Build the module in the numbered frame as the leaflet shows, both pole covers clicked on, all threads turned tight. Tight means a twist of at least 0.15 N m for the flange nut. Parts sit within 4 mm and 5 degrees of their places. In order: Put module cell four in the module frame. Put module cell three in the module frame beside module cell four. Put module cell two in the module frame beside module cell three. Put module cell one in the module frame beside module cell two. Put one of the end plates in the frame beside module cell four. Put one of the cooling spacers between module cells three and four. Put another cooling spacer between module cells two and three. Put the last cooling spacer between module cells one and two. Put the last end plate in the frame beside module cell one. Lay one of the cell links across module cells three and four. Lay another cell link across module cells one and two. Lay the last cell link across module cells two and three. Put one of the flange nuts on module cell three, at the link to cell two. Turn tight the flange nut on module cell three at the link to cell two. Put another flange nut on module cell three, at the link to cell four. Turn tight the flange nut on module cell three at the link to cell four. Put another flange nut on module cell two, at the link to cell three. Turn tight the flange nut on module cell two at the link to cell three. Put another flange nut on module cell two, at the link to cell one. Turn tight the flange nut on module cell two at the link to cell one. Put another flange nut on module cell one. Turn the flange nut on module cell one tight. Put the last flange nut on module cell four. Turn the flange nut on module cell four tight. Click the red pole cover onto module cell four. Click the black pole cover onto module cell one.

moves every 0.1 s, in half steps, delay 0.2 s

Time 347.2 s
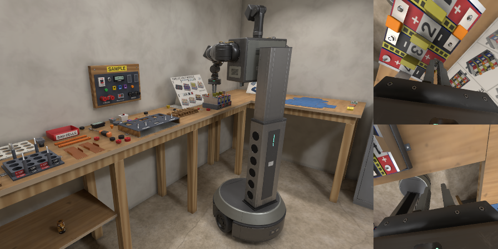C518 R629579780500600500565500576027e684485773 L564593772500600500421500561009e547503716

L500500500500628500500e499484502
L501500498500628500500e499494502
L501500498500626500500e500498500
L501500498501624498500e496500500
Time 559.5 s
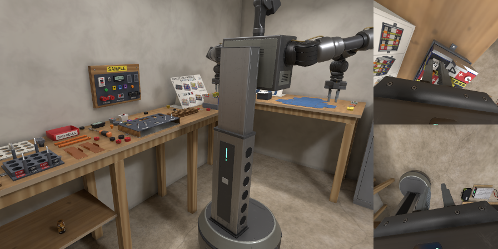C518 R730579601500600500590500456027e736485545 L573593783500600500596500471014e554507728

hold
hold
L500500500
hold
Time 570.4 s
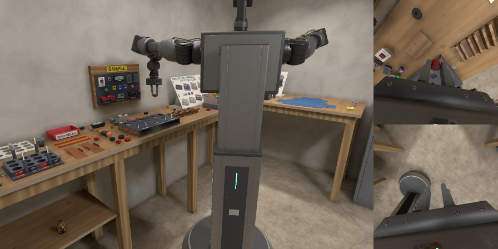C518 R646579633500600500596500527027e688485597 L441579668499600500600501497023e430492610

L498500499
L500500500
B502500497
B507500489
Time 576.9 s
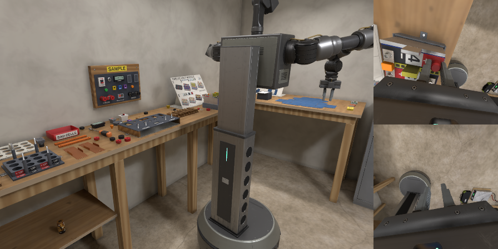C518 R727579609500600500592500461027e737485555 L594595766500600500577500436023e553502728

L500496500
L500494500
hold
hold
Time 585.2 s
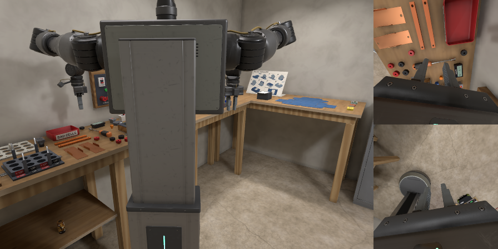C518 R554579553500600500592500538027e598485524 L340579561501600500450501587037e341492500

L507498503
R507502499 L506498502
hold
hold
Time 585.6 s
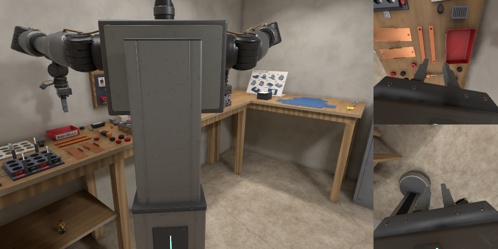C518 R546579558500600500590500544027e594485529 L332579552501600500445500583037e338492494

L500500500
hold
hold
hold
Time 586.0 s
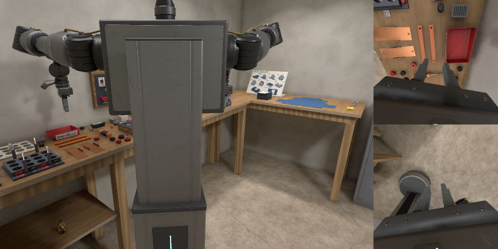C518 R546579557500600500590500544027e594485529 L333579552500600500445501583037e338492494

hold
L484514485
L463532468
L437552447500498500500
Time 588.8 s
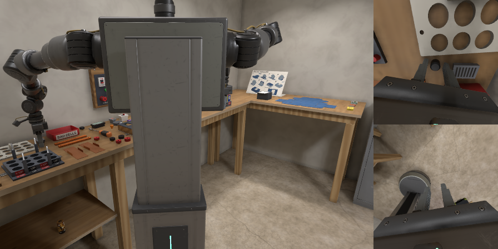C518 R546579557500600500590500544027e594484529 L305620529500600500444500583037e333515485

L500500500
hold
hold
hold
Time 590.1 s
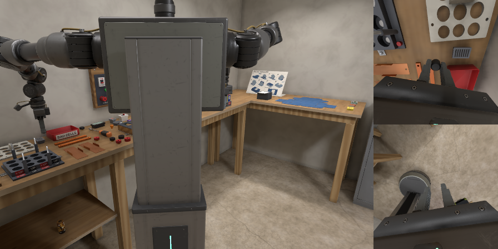C518 R546579557500600500590500544027e594484529 L318597529499600500446499584023e327501475

L617492542498508499500
L605492555501508498500
L593492559501506498500
Re498500499 L574492553e534492561
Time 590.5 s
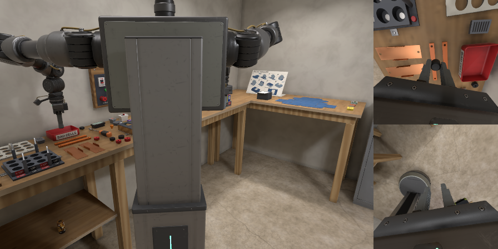C518 R546579557500600500590500544027e594484529 L338595535499600500450500586023e330500482

L553494540500502500500
L527496524500502500500
hold
L500500500
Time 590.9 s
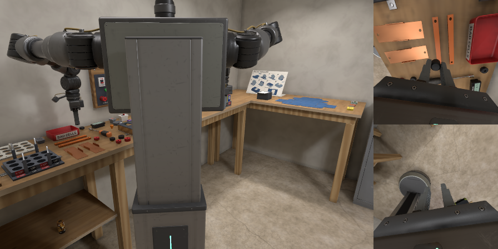C518 R546579558500600500590500544027e594484529 L352594545500600500452500588023e336499492

hold
hold
B502500498
B507500493
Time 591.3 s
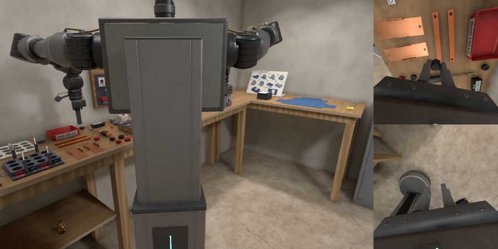C518 R546579557500600500590500544027e594484529 L351594545500600500452500588023e336499492

B515500484
B525499475
R502504505 L503502508 B533499467
B541499461
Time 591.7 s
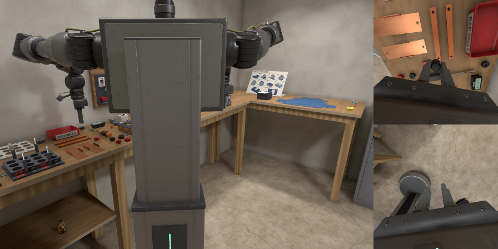C518 R551578559500600500592500540027e598484530 L356593555500600501456500590023e338499504

B548498454
R502500501 B554497446
L503500503 B559497441
R504502500 B564496437
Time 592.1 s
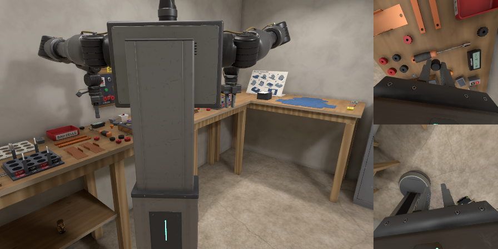C518 R568579569500600500596500528027e610484533 L374594590500600500468500595023e350499541

B568496433
B571495430
R503500499 B574495428
L503498499 B575495425
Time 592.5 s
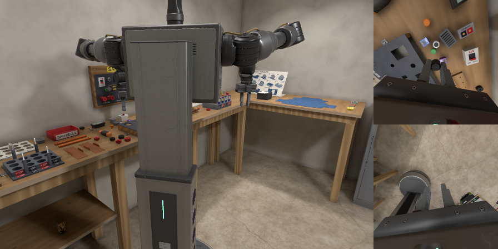C518 R590579576500600500599500512027e629484534 L403594630500600500484500599023e375499592

B575495426
B574495427
B572495428
B568495433
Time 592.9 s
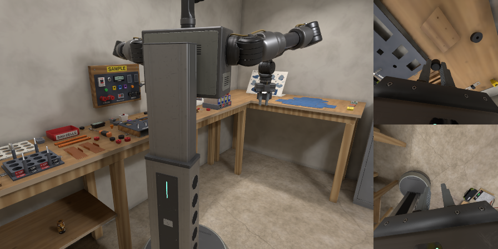C518 R621579581500600500600500490027e650484531 L449594673500600500505500600023e414499642

B564496437
B559496443
B554497448
B548497453
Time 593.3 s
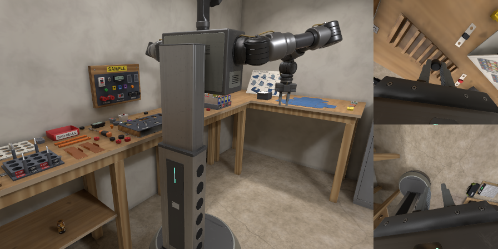C518 R649579579500600500596500471027e667484525 L498594703500600500525500597023e456499678

B540498462
R498498499 L497498497 B533498468
B524499477
L493498497 B516499485
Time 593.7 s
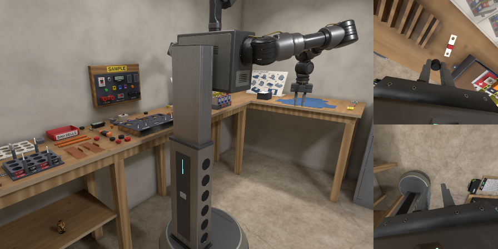C518 R668579575500600500591500459027e677484519 L535594717499600500537500593023e486499697

R494496500 L490498498 B507499493
hold
hold
hold
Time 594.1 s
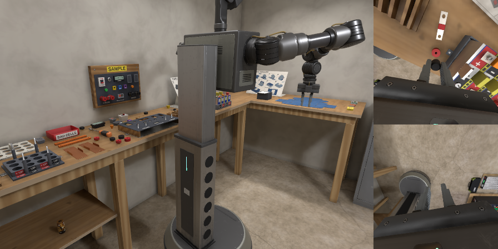C518 R673579574500600500590500456027e679484519 L544594720499600500540500592023e492499700

hold
hold
hold
hold
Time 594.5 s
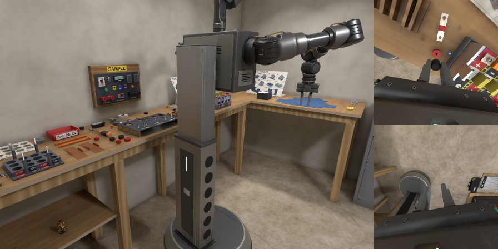C518 R673579573500600500590500456027e679484518 L544594720500600500541500591023e493499701

hold
hold
hold
L512478507 B500500500
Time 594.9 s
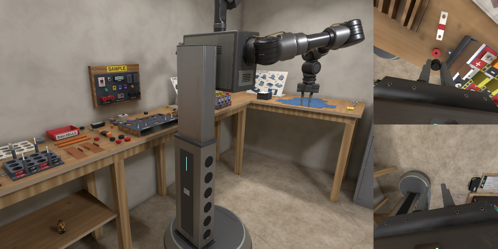C518 R672579573500600500590500455027e679484518 L544594720500600500541500591023e493499701

L526456515
L559446535500502500500
L587456552
L605470561500502500500
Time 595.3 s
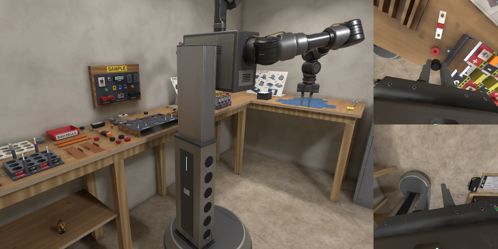C518 R673579573500600500589500455027e679484518 L547589722500600500541500591023e497496701

L596486556500502500500
L561514535
L526534517
L500534504
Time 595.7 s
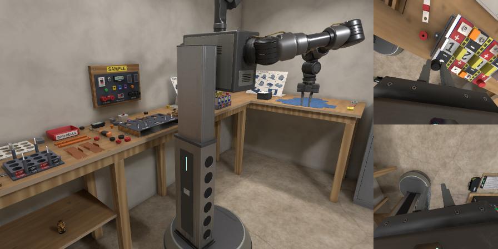C518 R673579573500600500589500455027e679484518 L567584733500600499542501591023e520496699

hold
hold
hold
hold
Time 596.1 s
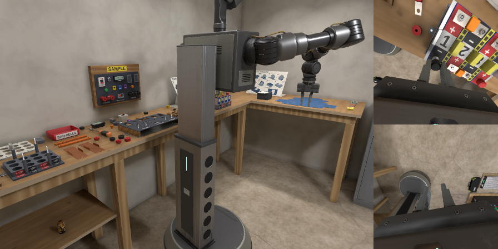C518 R672579573500600500590500455027e679484518 L567589734500600499542500591023e521499699

hold
L496506499
L496514499502500501500
L498518499
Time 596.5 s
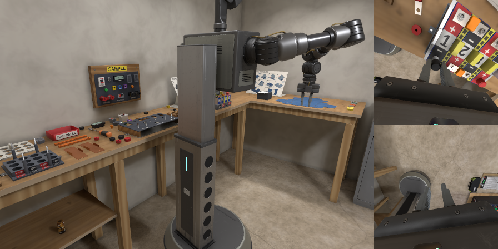C518 R673579573500600500589500455027e679484518 L567589734500600500542500591023e521499699

L500518500
hold
hold
L500500500
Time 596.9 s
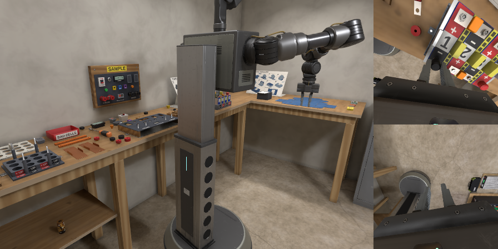C518 R673579573500600500589500455027e679484518 L567592734499600500542500591023e521501699

hold
hold
L500504500
L500510500
L500516500
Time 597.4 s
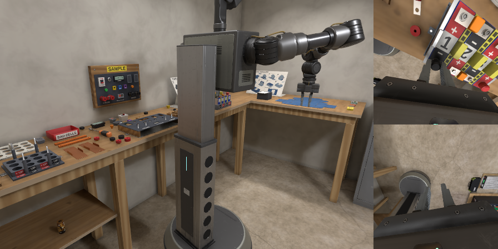C518 R673579573500600500590500455027e679484518 L567593734500600500542500591023e521501699

L502516501
L500520500
L500524500
L500530500
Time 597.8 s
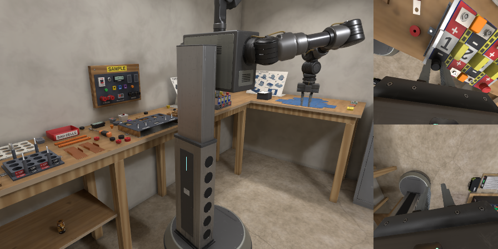C518 R672579572500600500590500455027e679484518 L566593734500600501542499591023e522502699

L500532500
L500532500
hold
hold
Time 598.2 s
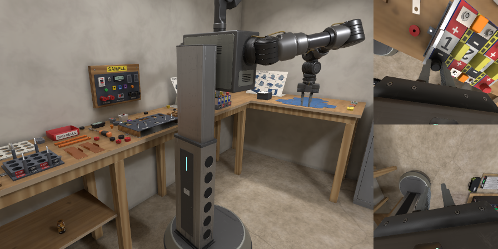C518 R672579572500600500590500455027e679484518 L567594733500600501542499591023e522503699

hold
L500508500e502496501
L500498500e500486500
L500496500e499488502
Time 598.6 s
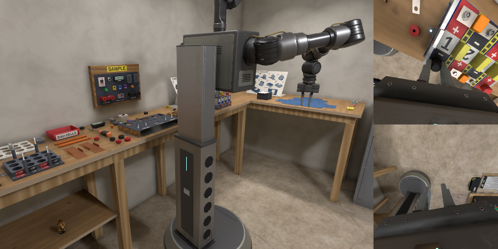C518 R672579573500600500589500455027e679484518 L567594733500600501542499591023e522503699

L500496500
hold
L500496500
hold
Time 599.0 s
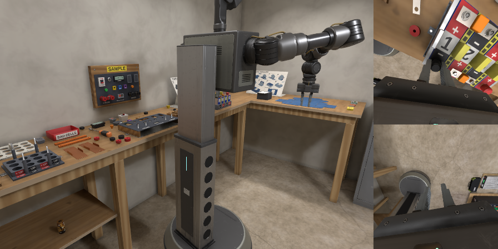C518 R673579573500600500589500455027e679484518 L567594734500600500542500591023e522501699

L500496500
L500492500
L500486500
L500486500
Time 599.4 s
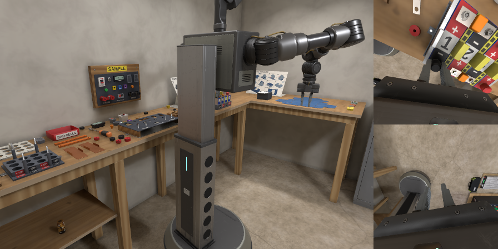C518 R673579573500600500589500455027e679484518 L567593734500600500542500591023e522501699

L500490500
hold
L498502499
L498506499
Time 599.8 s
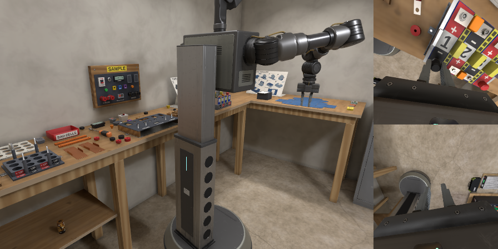C518 R673579573500600500589500455027e679484518 L567591734500600500542500591023e522499699

L498508499
L500510500
L500508500
hold
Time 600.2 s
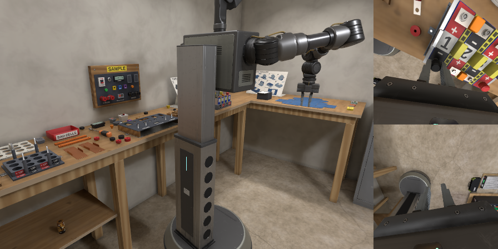C518 R673579573500600500590500455027e679484518 L567593734500600500542500591023e522500699

hold
hold
L500504500
L500508500
L500508500
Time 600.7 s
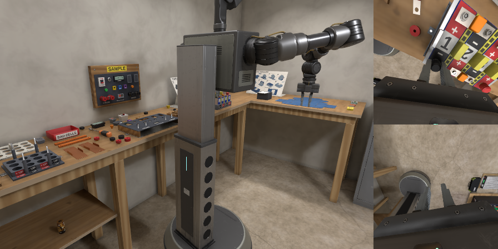C518 R673579573500600500590500455027e679484518 L567594734500600500542500591023e522501699

L500504500500500500510
L500500500500500500508
hold
hold
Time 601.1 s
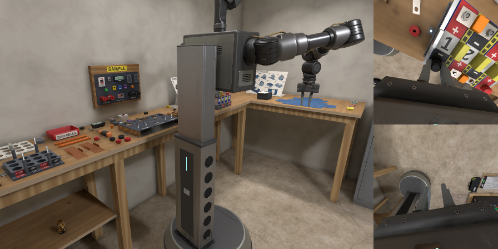C518 R673579573500600500590500455027e679484518 L567594734500600500542500591030e522501699

L500498500
L501488498
L501476498
L500470500
L500472500
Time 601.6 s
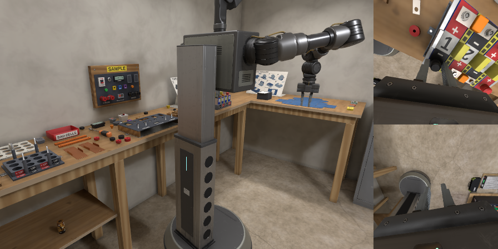C518 R673579573500600500590500455027e679484518 L567593734500600500542500591031e522500699

L500482500
L500490500
hold
L500500500500500500469
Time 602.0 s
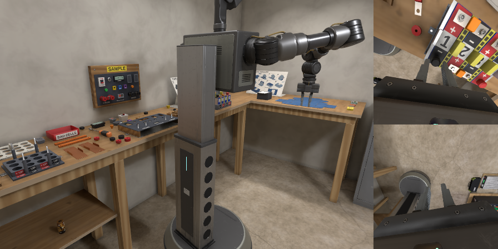C518 R673579573500600500590500455027e679484518 L567589734500600500542500591031e521498699

hold
hold
hold
hold
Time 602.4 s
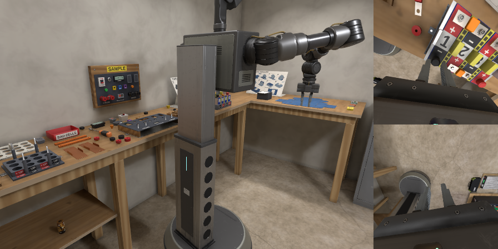C518 R673579573500600500590500455027e679484518 L567589734500600500542500591004e521498699

hold
hold
L498506499
L498514499
L500516500
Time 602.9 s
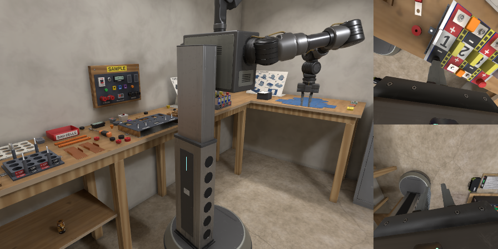C518 R673579573500600500590500455027e679484518 L567589734500600500542500591000e521498699

L502514501
L500518500
L500522500
L500526500
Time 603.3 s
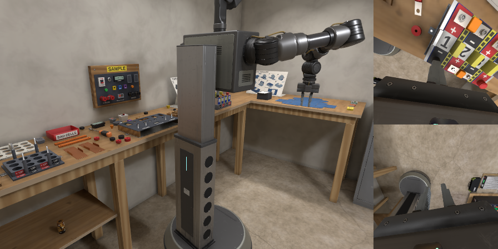C518 R672579573500600500590500455027e679484518 L567590733500600501542499591000e522499699

L499528502
L499530502
L499532502
hold
